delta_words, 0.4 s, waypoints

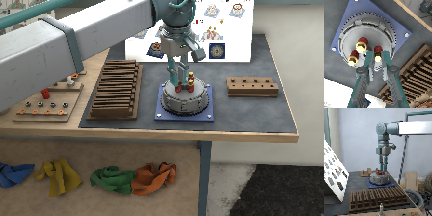R 17 479 657, 0 100 0, -86 0 -51, 12. Base. Camera 581, -3 66 75, 100 5 0

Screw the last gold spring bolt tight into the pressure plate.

R right 0 tipaway 0 open 15 B500500500
